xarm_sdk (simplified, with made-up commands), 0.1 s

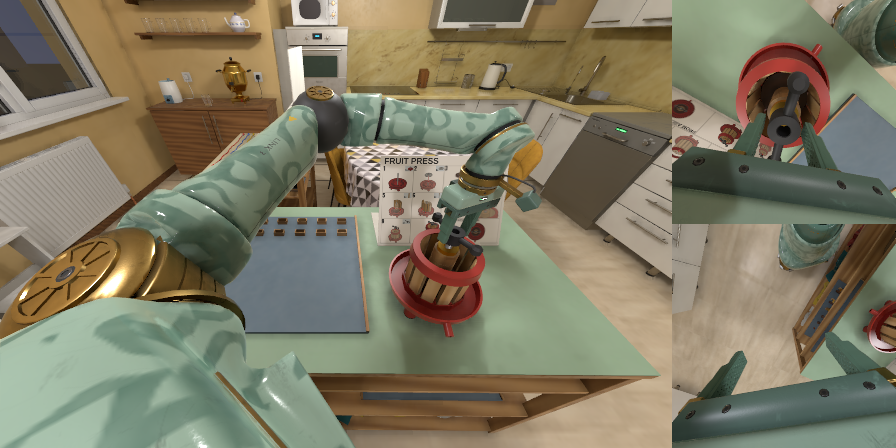R 391 -271 378, 0 0 -100, 0 100 0, 110. L 571 177 228, 0 0 -100, -95 31 0, 51. Base. Head 50 40. Camera 134 65 564, 49 59 -64, 76 -64 0
right.set_servo_cartesian([391.0, -271.2, 378.0, 180.0, -0.2, -179.9])
right.set_gripper_position(850)
left.set_servo_cartesian([571.4, 177.1, 227.6, -180.0, -0.1, -108.1])
left.set_gripper_position(392)
base.move(0.0, 0.0, 0.0)
head.move(49.9, 40.0)

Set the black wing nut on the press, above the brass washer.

right.set_servo_cartesian([390.0, -271.0, 378.2, 180.0, -0.1, -179.9])
left.set_servo_cartesian([570.1, 177.4, 230.2, -179.9, 0.3, -108.1])
left.set_gripper_position(430)
